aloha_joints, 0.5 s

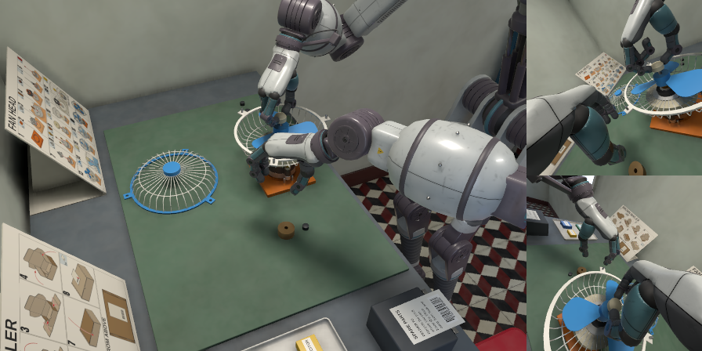R joints 31 32 -23 127 37 -89 13, 559 -126 191, -1 0 -100, 87 49 -1, 12, tips 25 34 134, 26 78 136, 9 56 78. L joints 69 49 -77 113 49 -40 23, 635 42 158, 14 -16 -98, -66 72 -21, 58, tips 21 -18 153, 34 -97 155, 9 -97 155. Torso joints 549. Base. Camera 943 701 844, -28 -68 -68, -92 40 -2
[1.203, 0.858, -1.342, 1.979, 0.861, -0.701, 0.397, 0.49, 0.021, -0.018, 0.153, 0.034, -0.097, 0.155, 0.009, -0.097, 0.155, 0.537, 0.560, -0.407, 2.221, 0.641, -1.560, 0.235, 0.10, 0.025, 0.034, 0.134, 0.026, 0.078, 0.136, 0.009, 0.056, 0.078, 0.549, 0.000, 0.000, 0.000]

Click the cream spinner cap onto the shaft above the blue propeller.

[1.202, 0.858, -1.342, 1.979, 0.861, -0.700, 0.397, 0.49, 0.021, -0.018, 0.153, 0.034, -0.096, 0.155, 0.009, -0.097, 0.155, 0.519, 0.562, -0.407, 2.217, 0.633, -1.538, 0.231, 0.00, 0.024, 0.039, 0.132, 0.027, 0.072, 0.133, 0.009, 0.056, 0.078, 0.549, 0.000, 0.000, 0.000]
